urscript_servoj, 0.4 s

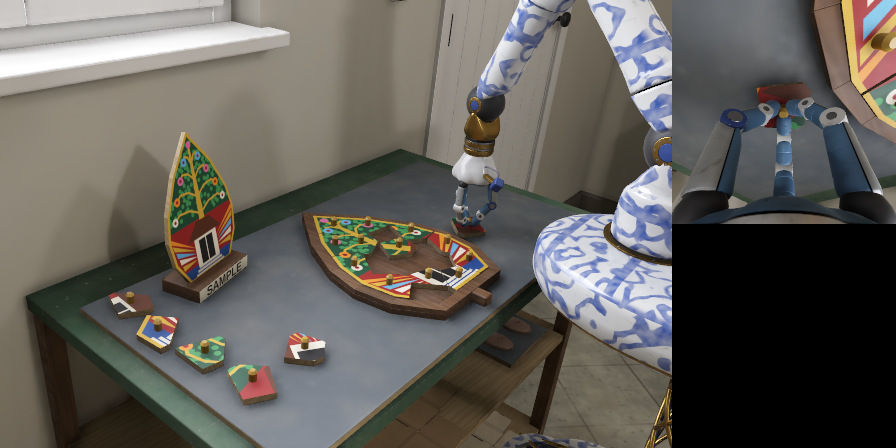R joints 9 35 0 123 -1 23 -35, 431 -57 47, -1 0 -100, 89 46 -1, 6, tips 0 -13 148, 12 4 146, -6 4 144. Torso joints 508. Base. Camera -149 1094 653, 56 -69 -45, -75 -65 6
servoj([0.1581, 0.6069, 0.0075, 2.1483, -0.0156, 0.3960, -0.6171])
rq_move(243)
set_thumb([0.000, -0.013, 0.148])
set_index([0.012, 0.004, 0.146])
set_middle([-0.006, 0.004, 0.144])
set_torso([0.508])
set_base([0.000, 0.000, 0.0000])

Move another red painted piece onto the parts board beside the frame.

servoj([0.1574, 0.6314, 0.0073, 2.1435, -0.0162, 0.3763, -0.6160])
rq_move(255)
set_thumb([0.000, -0.004, 0.143])
set_index([0.000, -0.004, 0.139])
set_middle([0.002, 0.001, 0.139])
set_base([0.000, 0.000, -0.0004])
